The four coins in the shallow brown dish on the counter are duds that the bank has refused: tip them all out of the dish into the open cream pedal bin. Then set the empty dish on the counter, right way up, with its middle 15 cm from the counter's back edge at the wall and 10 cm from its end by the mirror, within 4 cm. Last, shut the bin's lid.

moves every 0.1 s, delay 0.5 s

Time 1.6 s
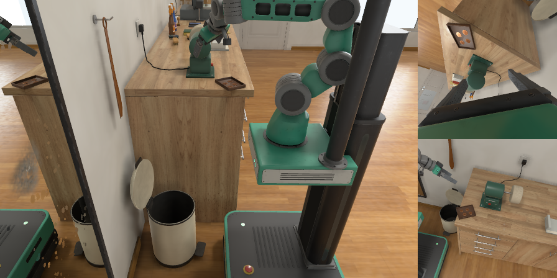C532 R500578558478567571424534444110e595530476

hold
R499500500500499499500
R498500500500498498500
R496501499501496496500
R494502499501493494500
R491502499502490491500
R489503499502488489500
R488504498502486488500
R488504498502485487500
R489503499503484487500
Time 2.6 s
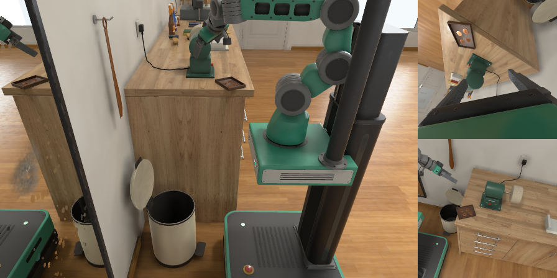C532 R499578557478568570428538441110e594529476

R489504499503484487500
R491504500502484487500
R492504501502484487500
R493504502502484487500
R494505502501484488500
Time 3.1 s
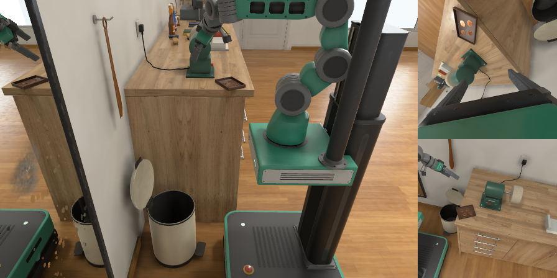C532 R494580557476570567453552429110e590528477

R496505503501484488500
R498505503501483488500
R500505504502483488500
R501505504502483489500
R503506505501483489500
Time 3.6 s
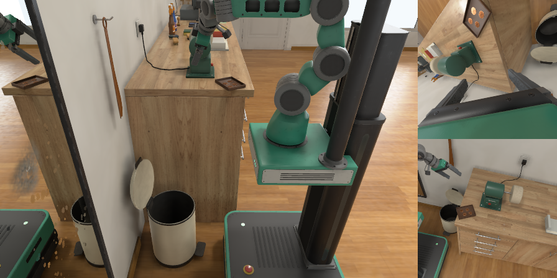C532 R489582557474573563487562423110e587526477

R505506506501483489500
R506506507501482489500
R507506507502482490500
R509506507502483490500
R510506507502483490500
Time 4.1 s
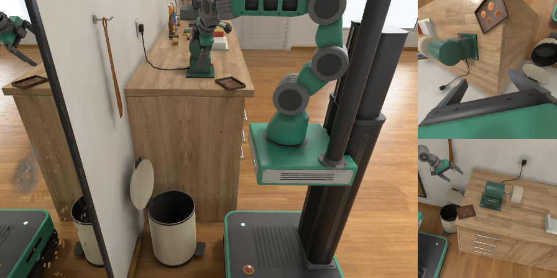C532 R489585559472577557523563426110e586526476

R511506507502482489500
R513507508502482489500
R514507509502483489500
R515507509502483490500
R516507509502483490500
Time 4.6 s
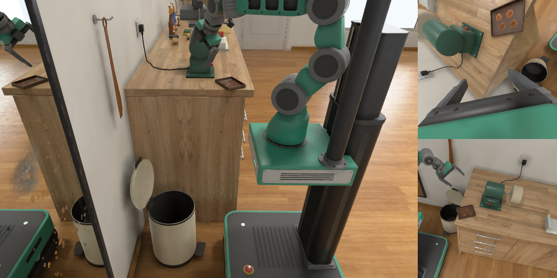C532 R492588562471581551556558440110e586526473

R518507509502483489500
R518508509502483489500
R519508510501482489500
R520508510501482490500
R520508510502483490500
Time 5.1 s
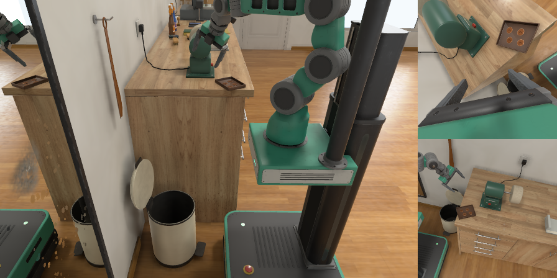C532 R499592566471585545581547464110e584526471

R521509509502483489500
R522509510501482489500
R523509511501482490500
R524509511501483490500
R523509510501483490500
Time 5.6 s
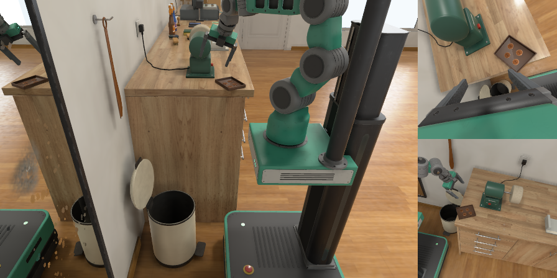C532 R509595571474588539595531493110e581525470

R522508510500483490500
R521507509500485491500
R518507507500487492500
R513505505500491494500
R509504503500494496500
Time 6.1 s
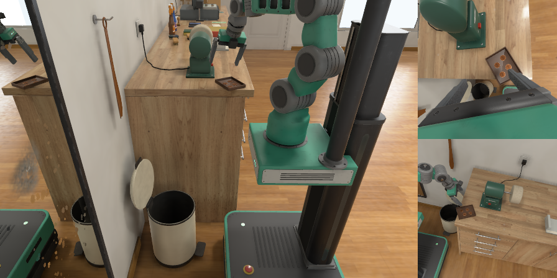C532 R520600576479592534596513524110e578525472

R505502502500497498500
hold
hold
R500499500
hold
